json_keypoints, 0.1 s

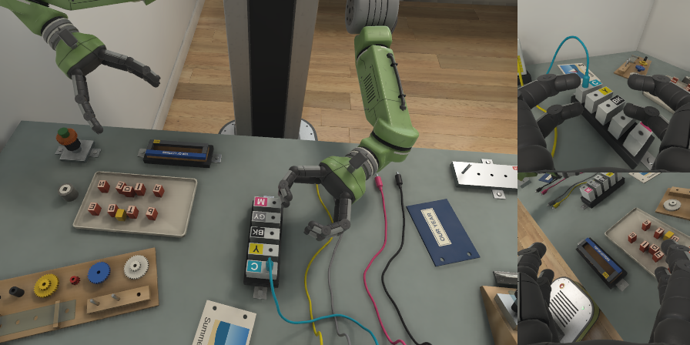R 362 -332 152, 54 62 -57, 65 -74 -18, 126, tips 18 -74 147, 18 74 147, -18 74 147, -18 -74 147. L 614 -23 104, 57 -82 -8, -80 -57 18, 46, tips 19 31 131, 18 -31 130, -18 -31 130, -18 31 130. Base. Camera 859 -98 625, -55 3 -84, 7 100 -1
{"right": {"points": [296.2, -406.5, 219.8, 314.1, -278.5, 164.9, 409.0, -386.4, 138.4], "thumb": [18.4, -73.8, 146.7], "index": [18.4, 73.6, 146.7], "middle": [-18.4, 73.6, 146.7], "ring": [-18.4, -73.6, 146.7]}, "left": {"points": [546.0, 75.5, 113.9, 587.5, -41.8, 109.7, 640.7, -3.7, 98.0], "thumb": [18.8, 31.4, 130.6], "index": [18.4, -31.1, 130.2], "middle": [-18.4, -31.3, 130.3], "ring": [-18.4, 31.4, 130.3]}, "base": [0.0, 0.0, 0.000]}

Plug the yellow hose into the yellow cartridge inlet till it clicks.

{"right": {"points": [296.4, -406.6, 219.6, 314.4, -278.6, 164.6, 409.2, -386.7, 138.2]}, "left": {"points": [530.4, 92.1, 132.3, 562.9, -26.3, 111.8, 615.1, 9.9, 92.8], "thumb": [18.7, 31.3, 130.6], "index": [18.4, -31.8, 130.2], "middle": [-18.4, -31.8, 130.1], "ring": [-18.4, 32.0, 130.3]}}
